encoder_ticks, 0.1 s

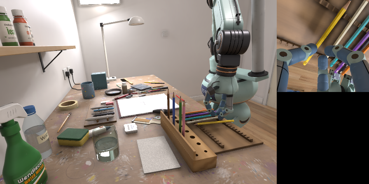R joints -56 39 87 -17 52 158, 300 444 59, 4 -10 -99, -1 -100 10, 13, tips 0 -20 147, 10 6 147, -10 6 146. Torso joints 194. Base. Camera 669 903 328, -16 -94 -30, -98 19 -7
1412,2496,3041,1851,2643,3840,13,0,-20,147,10,6,147,-10,6,146,194,0,0,2048

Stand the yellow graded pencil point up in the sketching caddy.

1435,2513,2999,1851,2667,3843,13,0,-20,147,10,6,147,-11,6,146,194,0,0,2048
